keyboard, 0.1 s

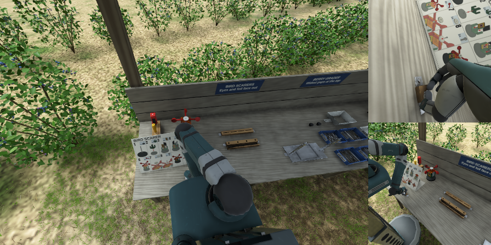R 47 1035 278, 16 96 23, -72 -5 70, 0, tips 18 35 106, 19 55 108, 6 44 70. Base. Camera 1051, 0 80 60, 100 0 0

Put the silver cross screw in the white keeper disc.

-
